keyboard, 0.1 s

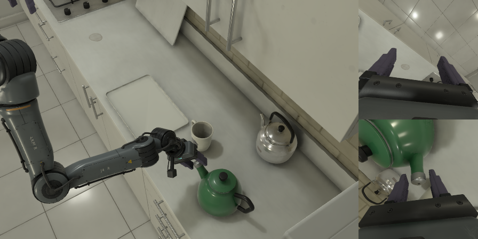R 61 1099 669, 57 82 7, -82 56 8, 48. L -652 854 1276, 0 100 0, -88 0 47, 94. Base. Camera 1215, 0 78 62, 100 0 0

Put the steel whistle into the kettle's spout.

R> a3 r5 w1
